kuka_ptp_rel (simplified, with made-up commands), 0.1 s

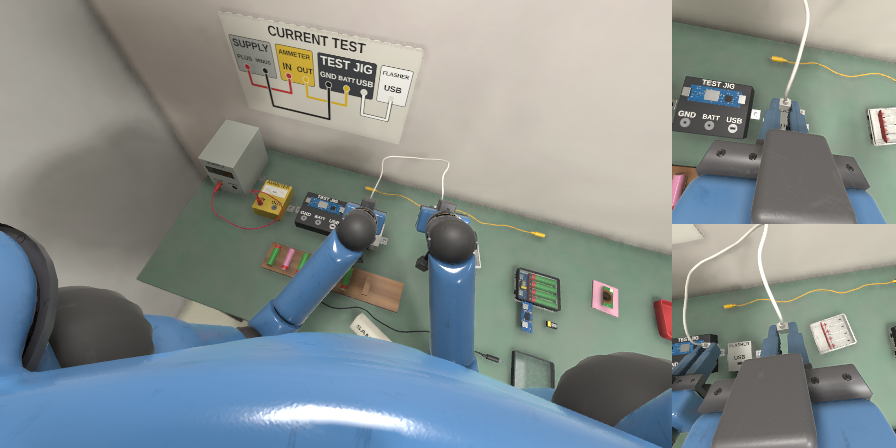R joints -14 -10 140 -17 -89 17, 466 -191 194, 68 -14 -72, -18 -98 3, 15. L joints -39 1 116 -20 -78 24, 497 -33 128, 68 -13 -72, -22 -98 -3, 15. Torso joints 695. Base. Camera 94 7 782, 47 6 -88, 12 -99 0

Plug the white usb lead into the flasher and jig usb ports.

R: PTP_REL {A1 -2.30, A2 -3.00, A3 -0.33, A4 -1.88, A5 3.09, A6 3.32}
R: GRIP(0.0)
L: PTP_REL {A1 -1.66, A2 -1.68, A3 -0.49, A4 -1.23, A5 1.45, A6 2.66}
L: GRIP(0.0)
